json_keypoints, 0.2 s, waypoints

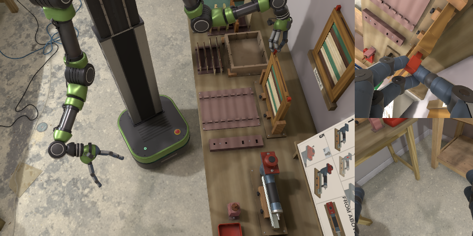R 516 -347 186, 74 37 -56, 41 -91 -6, 126, tips 0 -75 146, 12 74 147, -12 74 147. L 414 604 313, 46 -40 -80, 6 91 -42, 0, tips 0 8 144, 12 -14 147, -12 2 142. Base. Camera 1074 -216 1395, -46 18 -87, 48 88 -7
{"right": {"points": [426.6, -391.0, 254.0, 485.9, -280.5, 190.6, 545.4, -413.7, 182.4], "thumb": [0.0, -74.8, 145.6], "index": [11.5, 73.6, 146.7], "middle": [-11.5, 73.6, 146.7]}, "left": {"points": [359.0, 652.0, 408.3, 414.4, 613.4, 308.6, 413.1, 595.2, 316.9], "thumb": [0.0, 7.7, 144.3], "index": [11.5, -14.3, 147.2], "middle": [-11.5, 1.6, 142.1]}, "base": [0.0, 0.0, 0.000]}

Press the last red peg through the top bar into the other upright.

{"right": {"points": [426.8, -390.8, 253.9, 486.1, -280.4, 190.5, 545.5, -413.6, 182.4]}, "left": {"points": [358.8, 652.5, 395.2, 414.2, 614.0, 295.4, 412.9, 595.8, 303.7], "thumb": [0.0, -9.4, 136.0], "index": [11.5, 10.6, 135.2], "middle": [-11.5, 8.9, 138.2]}, "base": [0.0, -0.1, 0.000]}
